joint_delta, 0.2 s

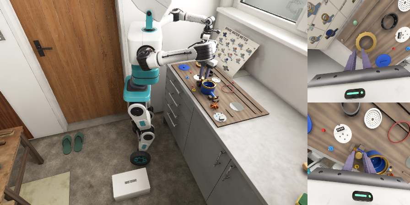R joints 111 20 -114 94 -71 73 28, 460 -71 983, 0 0 -100, 63 -77 0, 32. L joints 102 42 -97 83 -82 92 -164, 531 259 1024, 0 0 -100, -40 -92 0, 20. Torso joints 400. Base. Camera 58 -1134 1719, 3 74 -67, 100 -3 2

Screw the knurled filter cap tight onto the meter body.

R479509527501478520232500 L499500500500499499500500 B500500500
